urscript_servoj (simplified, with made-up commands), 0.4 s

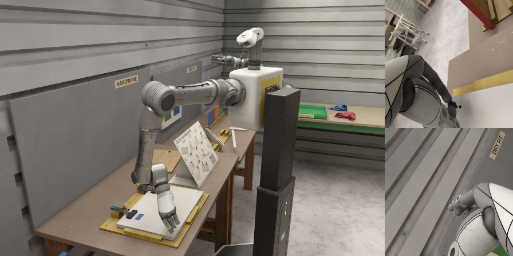R joints -2 66 35 122 -108 37 -75, 535 -382 621, 63 77 11, 78 -62 -4, 104, tips 9 -10 133, 25 112 135, 7 113 135, -11 113 131. L joints 27 100 -103 99 -101 53 -34, 52 634 51, -22 -21 -95, 74 -68 -2, 0, tips 18 -39 122, 19 -64 123, 7 -47 75, -11 -45 66. Torso joints 900. Base. Camera -649 1398 809, 59 -75 -31, -79 -61 0
right: servoj([-0.0368, 1.1551, 0.6175, 2.1299, -1.8849, 0.6381, -1.3037])
right: rq_move(0)
right: set_thumb([0.009, -0.010, 0.133])
right: set_index([0.025, 0.112, 0.135])
right: set_middle([0.007, 0.113, 0.135])
right: set_ring([-0.011, 0.113, 0.131])
left: servoj([0.4652, 1.7536, -1.7989, 1.7365, -1.7638, 0.9309, -0.5932])
left: rq_move(255)
left: set_thumb([0.018, -0.039, 0.122])
left: set_index([0.019, -0.064, 0.123])
left: set_middle([0.007, -0.047, 0.075])
left: set_ring([-0.011, -0.045, 0.066])
set_torso([0.900])
set_base([0.000, 0.000, 0.0000])

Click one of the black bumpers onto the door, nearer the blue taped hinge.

left: servoj([0.4619, 1.7303, -1.7984, 1.7391, -1.8143, 0.9373, -0.5249])
left: rq_move(254)
left: set_thumb([0.017, -0.042, 0.121])
left: set_index([0.019, -0.061, 0.122])
set_base([0.000, 0.000, -0.0001])
